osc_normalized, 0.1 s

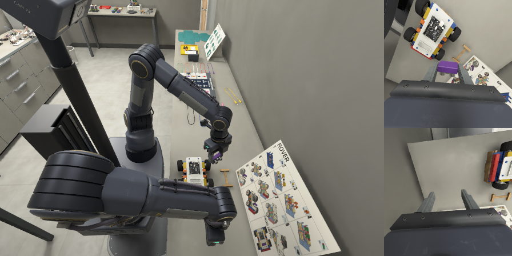R 359 -271 192, 0 0 -100, 2 100 0, 66. L 418 9 215, 4 -4 -100, 85 53 1, 48. Base. Camera 263 -437 853, 7 70 -71, 100 -5 4

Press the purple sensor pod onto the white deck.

[0.000, 0.000, 0.000, 0.000, 0.000, 0.000, -0.20, -0.123, -0.062, -0.028, 0.006, 0.005, -0.163, 0.30, 0.000, 0.000, 0.000]
